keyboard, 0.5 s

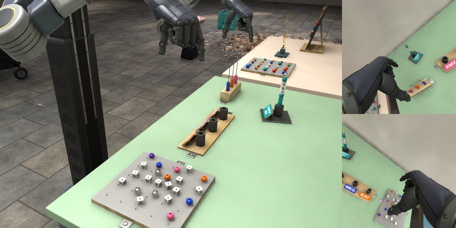R 25 197 688, 2 100 2, 87 0 -49, 64, tips 15 -7 124, 15 100 125, 6 43 74, -10 40 66, -21 39 60. L 251 252 1098, -2 100 -1, -84 -1 55, 64, tips 15 7 124, 15 -100 125, 6 -44 74, -10 -40 66, -21 -39 60. Base. Camera 487, 0 47 88, 100 0 0

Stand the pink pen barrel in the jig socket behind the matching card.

R> a65 f49 s63 i10 q11 l8 x36 thumb 0 18 0 index 0 -21 0 L> d20 f94 w45 k5 e18 j5 x33 thumb 0 -16 0 index 0 19 0
